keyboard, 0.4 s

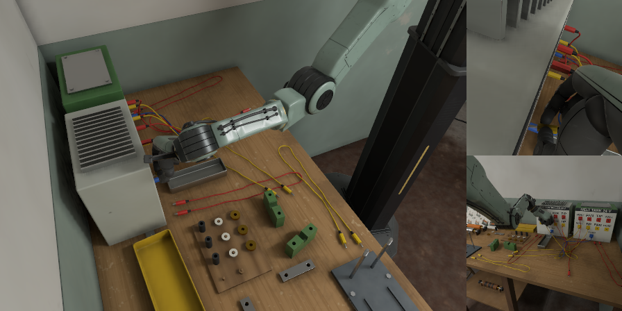R -209 727 591, -31 94 -11, -34 -1 94, 0, tips 21 44 129, 25 68 132, 8 54 75, -14 52 67. Base. Camera 827, 0 74 67, 100 1 0

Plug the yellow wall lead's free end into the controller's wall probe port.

> a9 s5 thumb 0 5 -3 index 1 -4 -4
